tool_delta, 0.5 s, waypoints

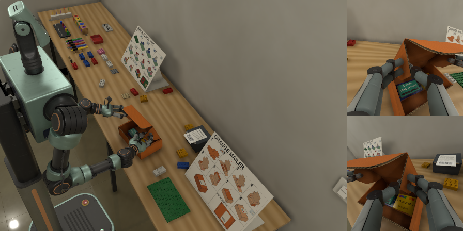R -60 1241 1136, 39 26 88, 87 20 -44, 3, tips 0 -9 146, 12 12 148, -12 10 147. L -179 1240 1295, 96 26 13, 18 -19 -96, 3, tips 0 9 146, 12 -11 148, -12 -10 146. Base. Camera 2158, 4 69 72, 100 -6 0

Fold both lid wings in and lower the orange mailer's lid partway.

R458491490506525486497t500514493i500482492m500485494 L458509489494525513497t500487493i500520492m500513497 B500500500
